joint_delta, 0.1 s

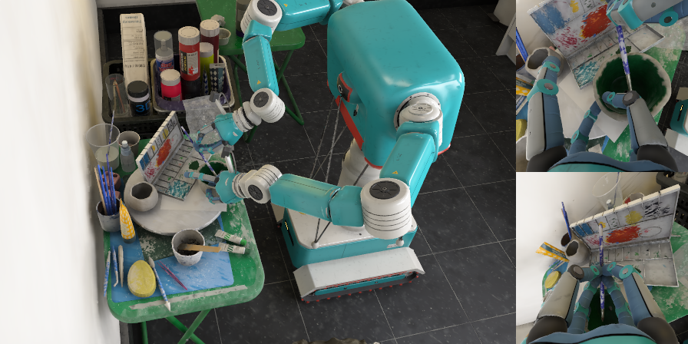R joints 113 7 -90 73 50 -82 -86, 588 101 153, 81 -7 -59, -59 -11 -80, 2, tips 0 -7 122, 8 0 122, 0 8 122, -8 0 122. L joints 90 75 -92 108 -89 19 -60, 575 199 90, 48 -58 -65, -49 -80 35, 3, tips 0 10 122, 76 0 122, 0 -7 121, -76 0 122. Torso joints 218. Camera 725 1055 1123, -20 -64 -74, -97 24 7

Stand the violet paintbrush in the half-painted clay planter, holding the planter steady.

R465476520486460482497498t500505497i491500495m500491495r510500494 L500500500500500500500497t500494496i500500500m500509495r500500500
